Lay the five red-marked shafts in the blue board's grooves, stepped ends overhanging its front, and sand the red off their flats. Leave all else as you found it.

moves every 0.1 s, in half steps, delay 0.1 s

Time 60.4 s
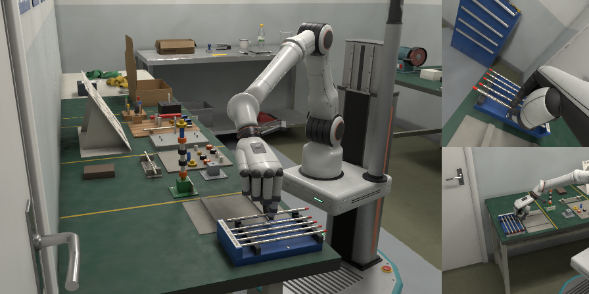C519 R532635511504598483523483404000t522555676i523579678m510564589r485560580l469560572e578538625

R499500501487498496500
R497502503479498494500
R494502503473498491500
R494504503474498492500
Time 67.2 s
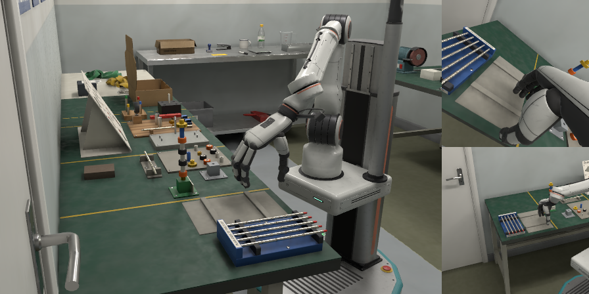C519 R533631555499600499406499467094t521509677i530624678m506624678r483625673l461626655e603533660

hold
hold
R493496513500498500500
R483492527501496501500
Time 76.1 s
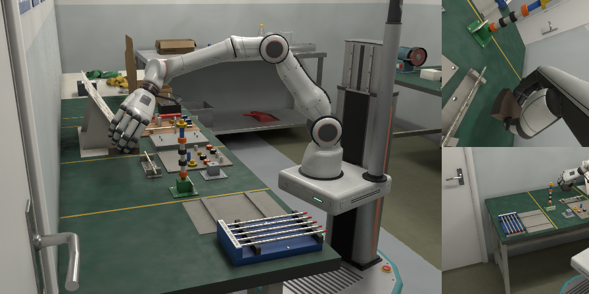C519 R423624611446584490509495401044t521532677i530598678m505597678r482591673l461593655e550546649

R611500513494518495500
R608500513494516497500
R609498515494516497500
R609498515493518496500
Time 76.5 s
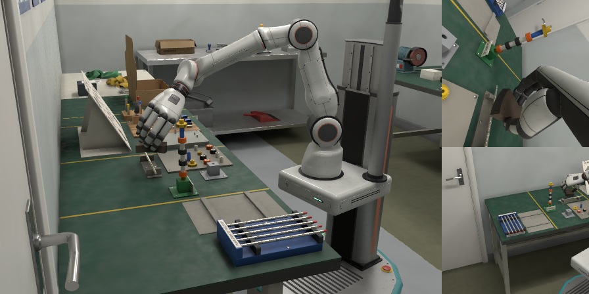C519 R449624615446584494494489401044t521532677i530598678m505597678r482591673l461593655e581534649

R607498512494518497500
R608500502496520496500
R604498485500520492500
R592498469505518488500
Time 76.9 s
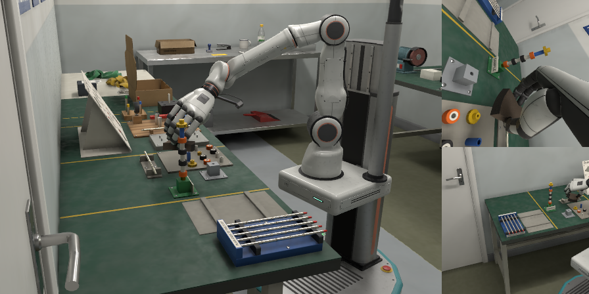C519 R470623617445584497481484403044t521532677i530598678m505597678r482591673l461593655e601533649

R571498457508516486500
R555498453509516484500
R541498453512512484500
R534496455514510485500
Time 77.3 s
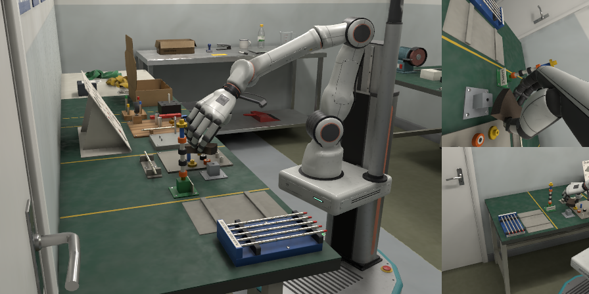C519 R487624610453588508467491406044t521532677i530598678m505597678r482590673l461593655e620535652

R530496454512510487500
R531496452511512488500
R536498449510512490500
R539498446510514493500
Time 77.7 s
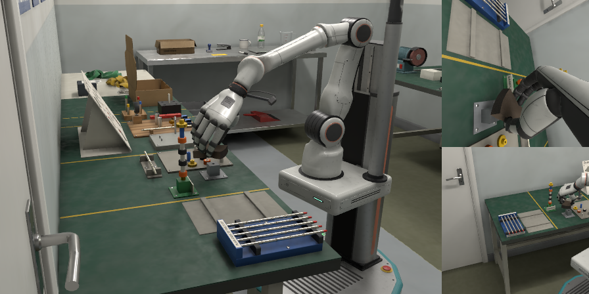C519 R495623599464591522458505410044t521532677i530598678m505597678r482590673l461593655e618536659

R543498442507514496500
R543498439503514503500
R549500436499514507500
R552500436496516510500
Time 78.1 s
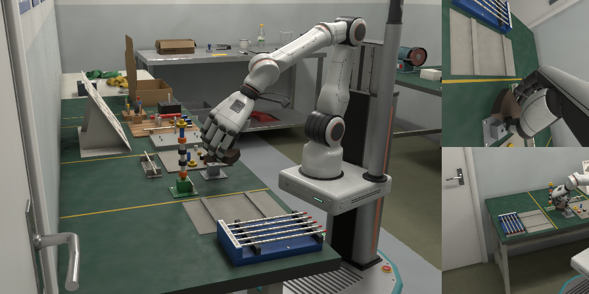C519 R504623588468590529449510414044t521532677i530598678m505597678r482590673l461593655e615535662

R554500433495516512500
R556498429493516513500
R557498427492518514500
R561498423491520519500
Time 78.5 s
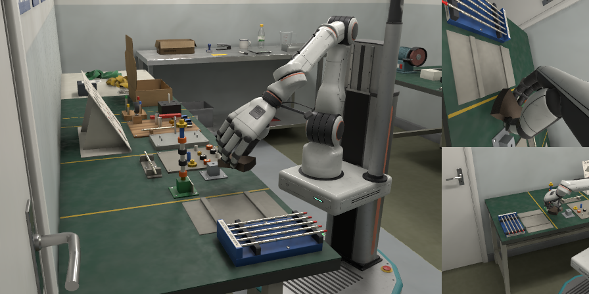C519 R517622571463588530438501422044t521532677i530598678m505597678r482590673l461593655e606535665

R565500419488520522500
R566500417485520522500
R565500419485520522500
R564500417487520523500
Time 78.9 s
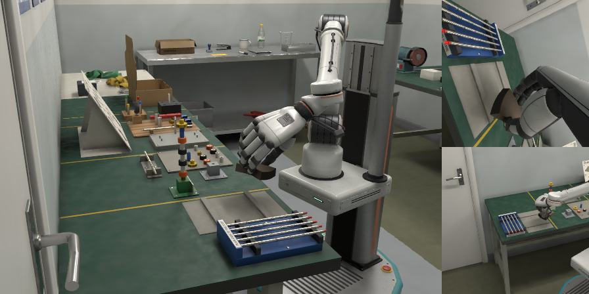C519 R532622553453584528428482433044t521532677i530598678m505597678r482590673l461593655e598533652

R566502414487520523500
R565502419487520520500
R564502420487522520500
R562506421489520517500
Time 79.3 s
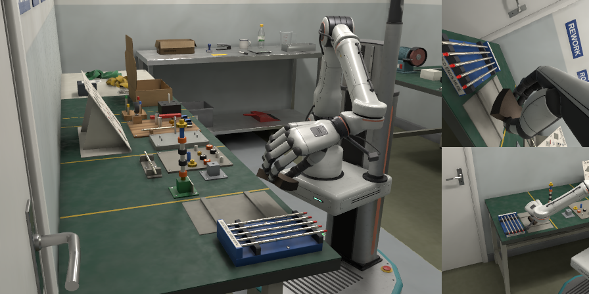C519 R546621534444578526423462448044t521532677i530598678m505597678r482590673l461593655e600535627

R560512424491518516500
R552518436492516512500
R548528449496512507500
R537532463497508503500
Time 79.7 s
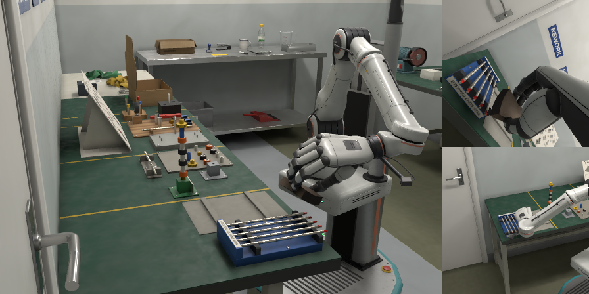C519 R559624518439574528422450462044t521532677i530598678m505597678r482590673l461593655e607544606

R523532481500504500500
R510520495
R501508501
hold
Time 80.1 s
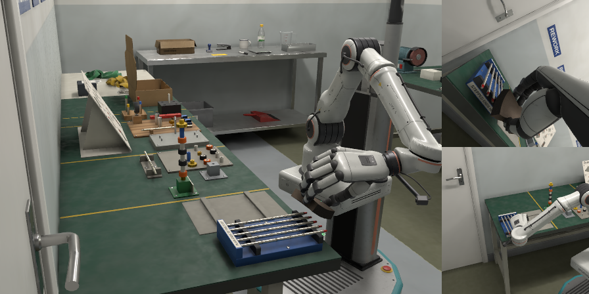C519 R564630514439573530422449464044t521532677i530598678m505597678r482590673l461593655e609548600

hold
hold
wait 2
R496500504
hold
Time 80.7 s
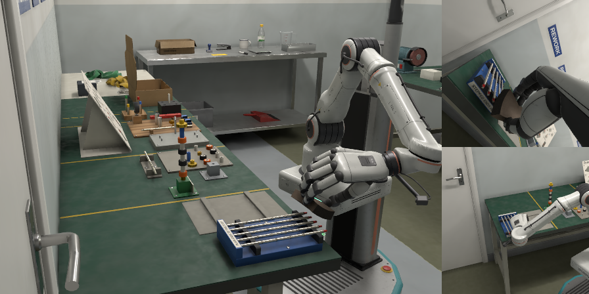C519 R564630515439574530422450464044t521532677i530598678m505597678r482590673l461593655e609548601

hold
hold
R500508503
R500518503
R500524503
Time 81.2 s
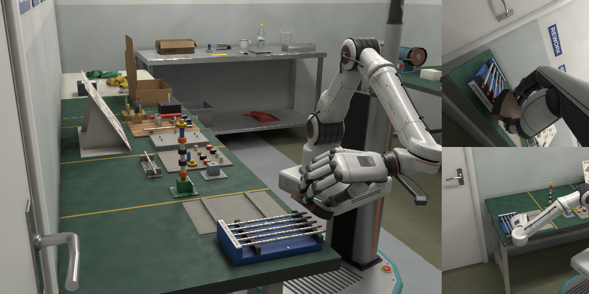C519 R564631515439574530422450464044t521532677i530598678m505597678r482590673l461593655e609548600

R499522501
R499512501
hold
R500500503
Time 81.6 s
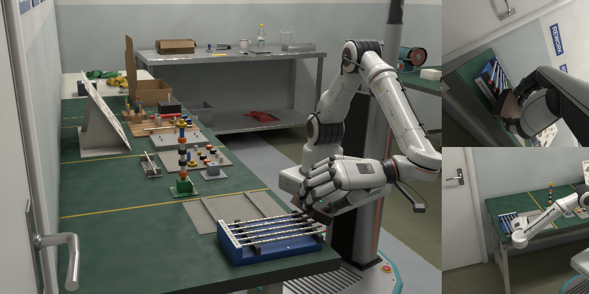C519 R564635515439573530422449464044t521532677i530598678m505597678r482590673l461593655e609549599

hold
hold
hold
R503502491
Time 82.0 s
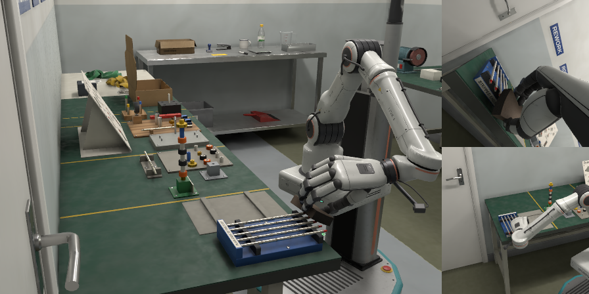C519 R564635515439574530422449464044t521532677i530598678m505597678r482590673l461593655e609549599

R506504479
R511504461497500500500
R517500447496500499500
R520498434496500499500
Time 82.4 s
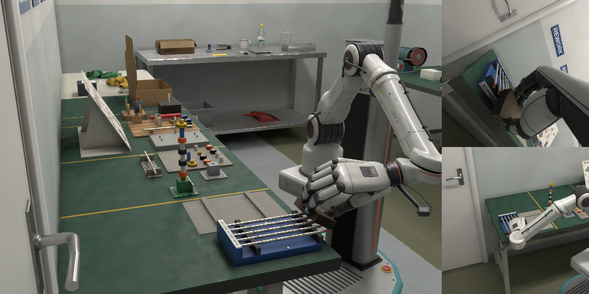C519 R566636508439574529421449465044t520532677i530598678m505597678r482590673l461593655e611553593

R522500427
R522502430501500501500
R520500437504498501500
R515502451510498504500
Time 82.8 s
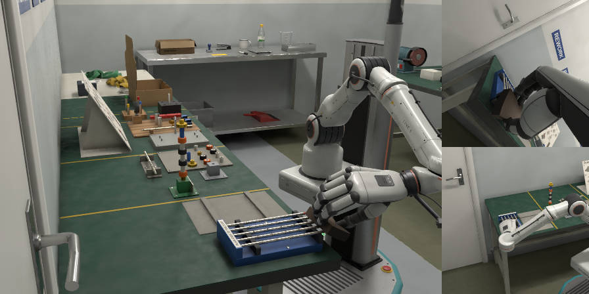C519 R571636493439574530421449465044t520532677i530598678m505597678r482590673l461593655e614565582

R509502470514498505500
R503502491516498504500
R496500513514498505500
R490500534512500505500
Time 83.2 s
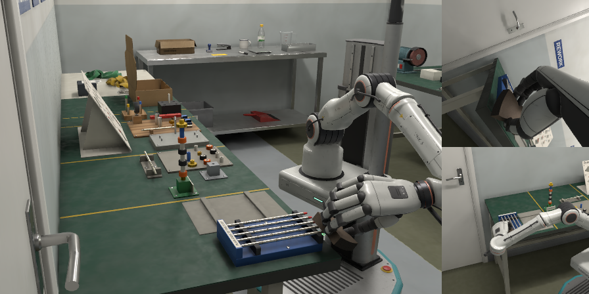C519 R572636489437568537423451459044t520532677i530598678m505597678r482590673l461593655e615571578

R483502553509500503500
R478498567504500501500
R474500577
R473500582
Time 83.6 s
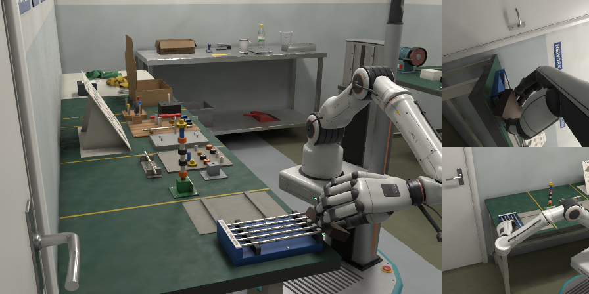C519 R569636500435564541424451456044t521532677i530598678m505597678r482590673l461593655e613561585

R473498579
R476498573497502497500
R480498563494502497500
R485496549490502496500
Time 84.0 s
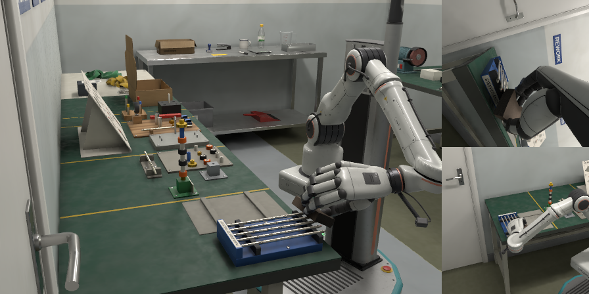C519 R564636515435565539424451457044t521532677i530598678m505597678r482590673l461593655e610553593

R490496531487502496500
R497496509486500495500
R502496489486500495500
R510496469487502496500
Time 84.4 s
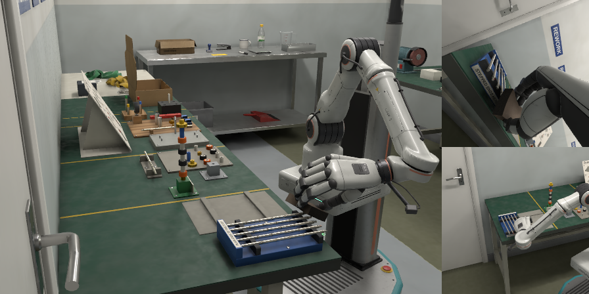C519 R562636521438571533423450461044t521532677i530598678m505597678r482590673l461593655e608547601

R515498451491502497500
R520500437496500499500
R523500426
R524500424
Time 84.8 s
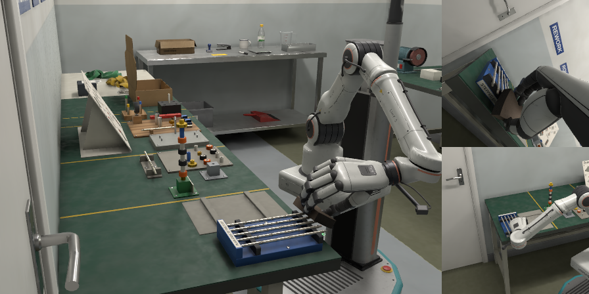C519 R565636511440574529421449466044t520532677i530598678m505597678r482590673l461593655e610551596

R524500424
R522500430503498500500
R518500440506498503500
R513500457510498504500
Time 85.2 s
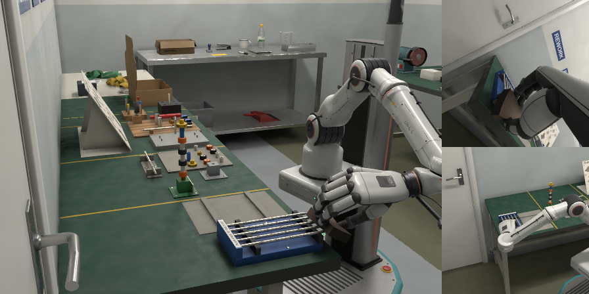C519 R571636493439573531421450465044t520532677i530598678m505597678r482590673l461593655e614566581

R509502473513498504500
R502502489514498505500
R499502504514498505500
R495500517512500505500
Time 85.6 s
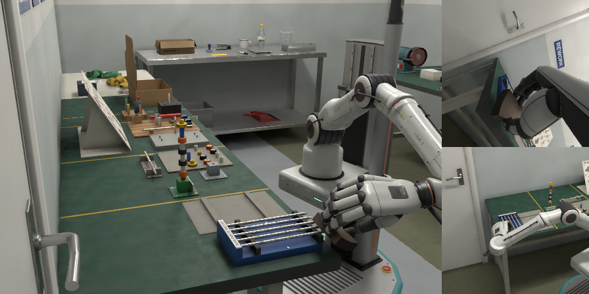C519 R573636488437568538423451459044t520532677i530598678m505597678r482590673l461593655e615572577

R492500529509500503500
R487500540
R482500552
R478498564
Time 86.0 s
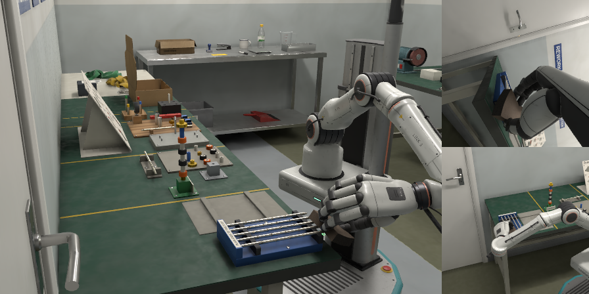C519 R571636495435564541424452456044t521532677i530598678m505597678r482590673l461593655e614567581

R477498574500500500500
R476500576
R474500574
R474500574
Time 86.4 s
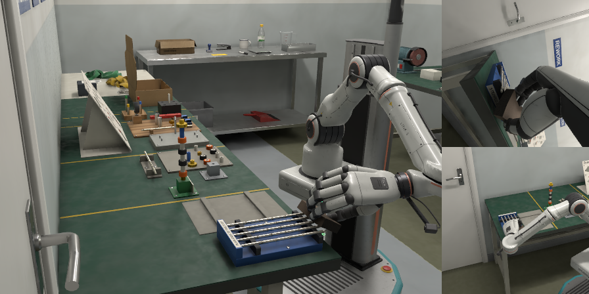C519 R566636510435565540424452456044t521532677i530598678m505597678r482590673l461593655e611555591

R476496576500502500500
R475488567496502499500
R474476558490502496500
R473466546488502495500
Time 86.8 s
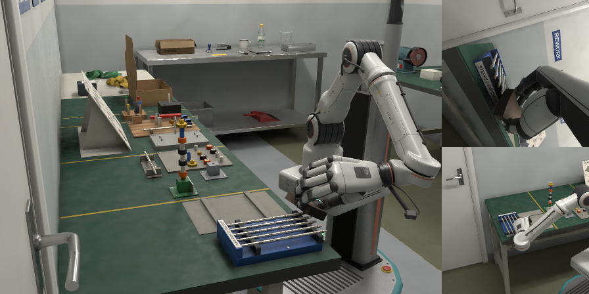C519 R561635523435566539424451457044t521532677i530598678m505597678r482590673l461593655e609548600

R477462536490502496500
R483466527493502499500
R486474517496500499500
R492486509
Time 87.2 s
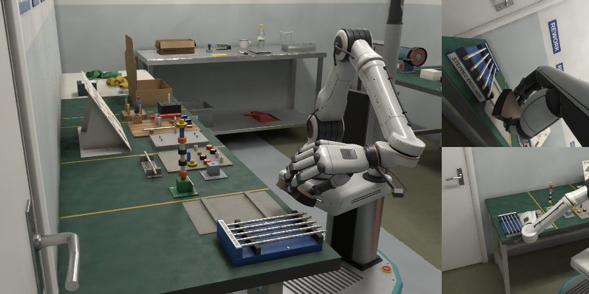C519 R555628532438571534422450461044t521532677i530598678m505597678r482590673l461593655e604540613

hold
hold
hold
hold
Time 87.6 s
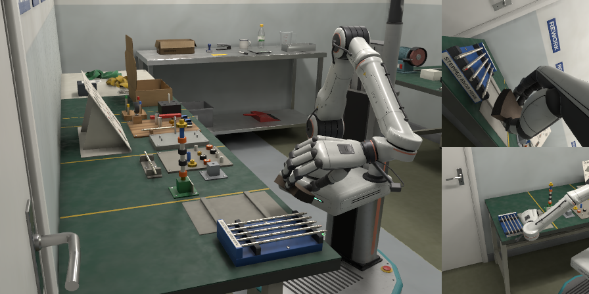C519 R555627532438571534422450461044t521532677i530598678m505597678r482590673l461593655e604540614

R504498493494500500500
R511496480489500498500
R520492461481500494500
R526490445473500491500
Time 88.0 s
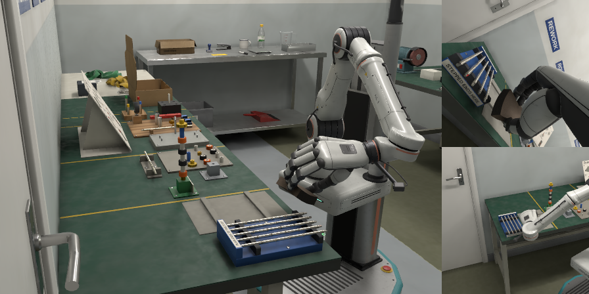C519 R557627527439575528421449465044t521532677i530598678m505597678r482590673l461593655e605541612

R532490434469500490500
R533490430466500490500
R534490428464500488500
R533490430464500488500
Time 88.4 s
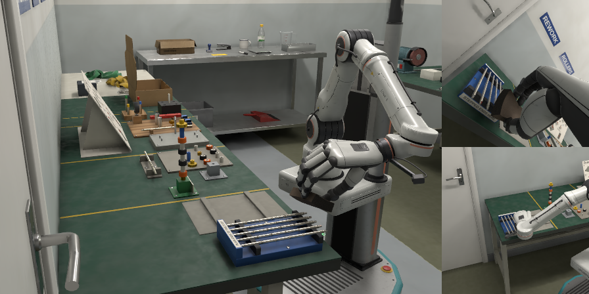C519 R565625511446584509417449479044t521532677i530598678m505597678r482590673l461593655e607543608

R533492432466498487500
R528496441469498490500
R517508464479498494500
R508520486
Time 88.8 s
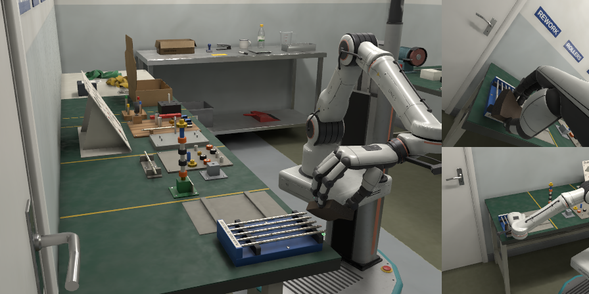C519 R571625497452587490413451489044t521532677i530598678m505597678r482590673l461593655e608545605

R503524497
R500522500499500499500
R500516500
R500514500
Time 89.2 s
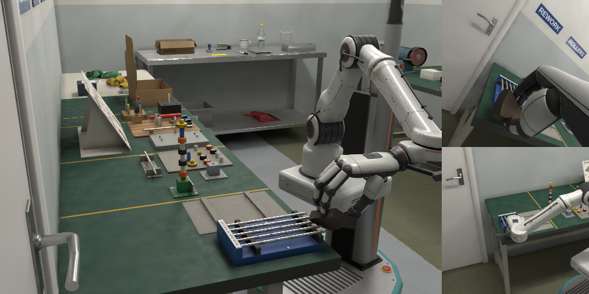C519 R572630496453587489413452489044t521532677i530598678m505597678r482590673l461593655e609546603

R501510496
R501504493
R504496490
R504492490
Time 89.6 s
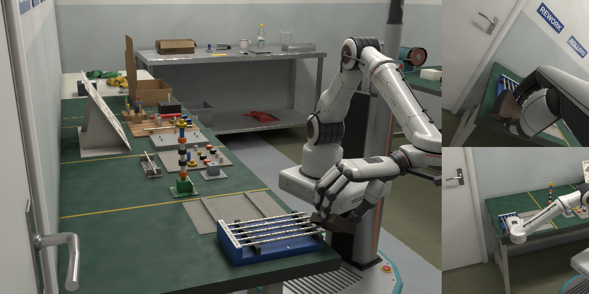C519 R572631495453588489413452489044t521532677i530598678m505597678r482590673l461593655e609547601

R504490487
R503490491
R500486500
R496486513
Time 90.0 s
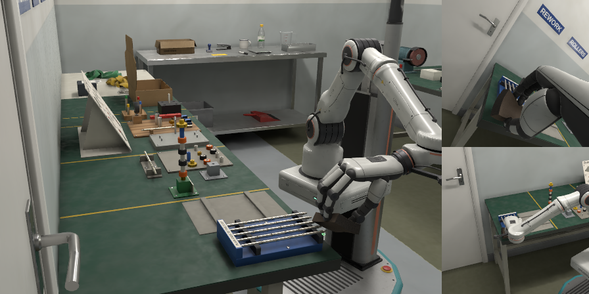C519 R573629493453588489413452489044t521532677i530598678m505597678r482590673l461593655e610548600

R494494521
R492506523
R495512514
R499514504
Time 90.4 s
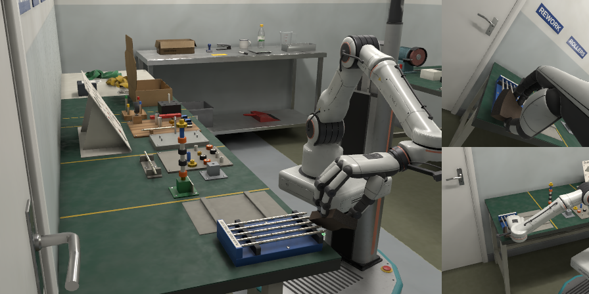C519 R572630496453588489413452489044t521532677i530598678m505597678r482590673l461593655e609546603

R501510496
R503504491
R504498490
R504492490
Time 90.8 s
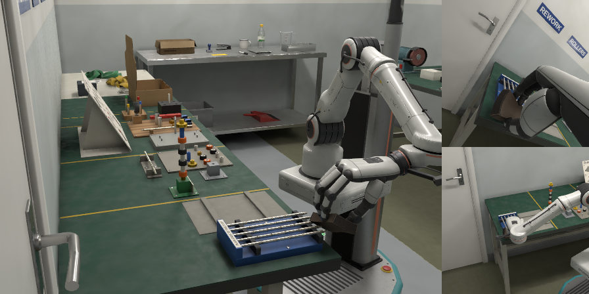C519 R572632495453588489413452489044t521532677i530598678m505597678r482590673l461593655e609547601

R502488489
R503488491
R500486500
R498486511
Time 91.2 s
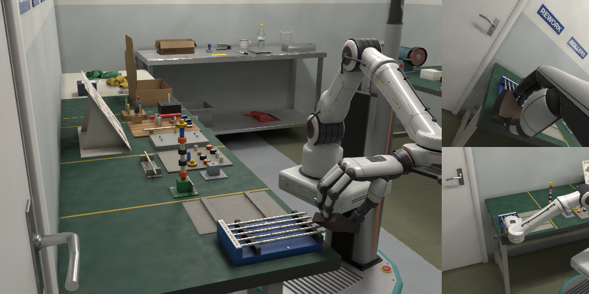C519 R573629493453588489413452489044t521532677i530598678m505597678r482590673l461593655e609548600

R494496521
R492506523
R495512514
R499514504
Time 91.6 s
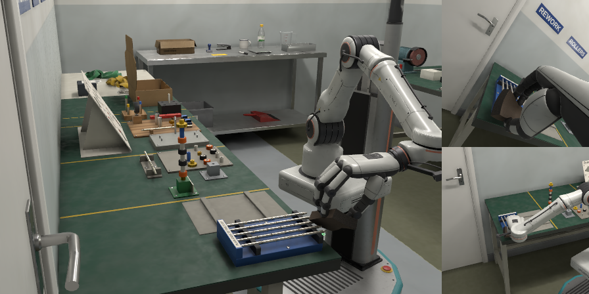C519 R572630496453588489413452489044t521532677i530598678m505597678r482590673l461593655e609546603

R501510496
R503504491
R504498490
R504492490
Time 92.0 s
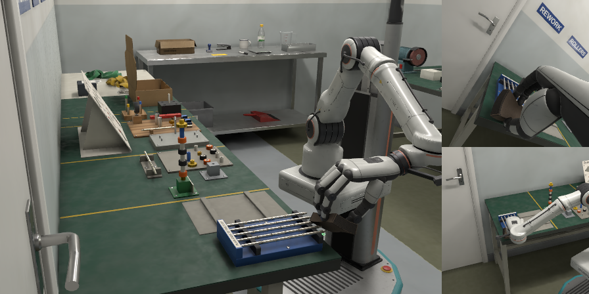C519 R572632495453588489413452489044t521532677i530598678m505597678r482590673l461593655e609547601

R502488489
R503490491
R500488500
R498486511
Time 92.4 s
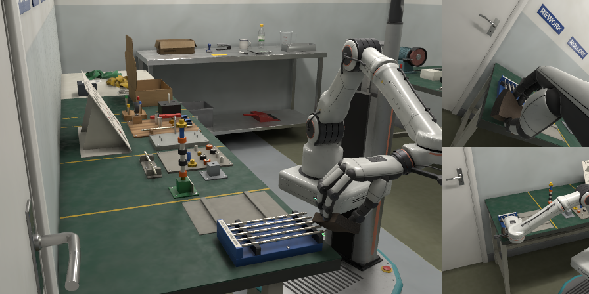C519 R573630493453588489413452489044t521532677i530598678m505597678r482590673l461593655e610548600

R494494521
R492506523
R495512514
R500512503
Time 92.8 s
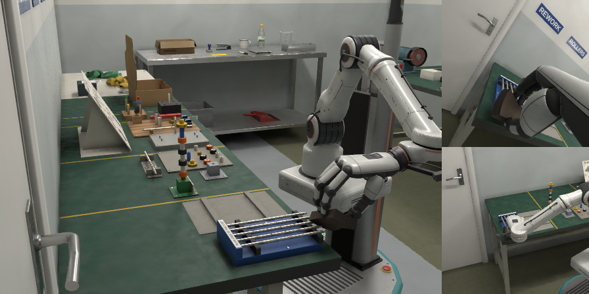C519 R572630496453588489413452489044t521532677i530598678m505597678r482590673l461593655e609546603

R501510496
R503506491
R503498491
R504492490
